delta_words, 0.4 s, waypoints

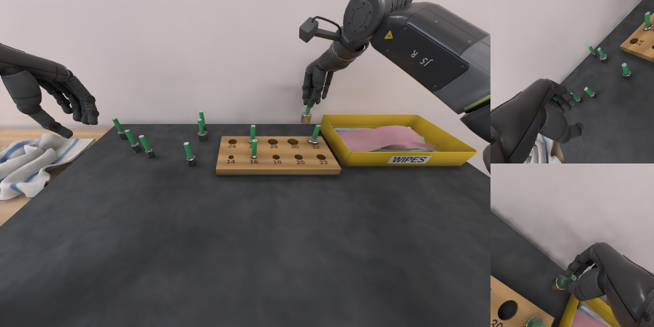R 187 194 471, 0 100 1, -12 -1 99, 4, tips 15 36 124, 21 54 125, 4 56 126, -13 50 122, -28 51 109. L -309 153 269, 0 100 0, -20 0 -98, 31, tips 15 -24 124, 21 -70 125, 4 -70 126, -13 -70 122, -28 -73 109. Base. Head 0 22. Camera 305, 0 68 73, 100 0 0

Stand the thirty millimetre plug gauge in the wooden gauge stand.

R left 28 down 1 near 46 ccw 6 close 4t500510497i499494498m500495498r500500500l500500500 L right 0 close 1t500500500i500501500r500500500l500500500 B500500500 E500501
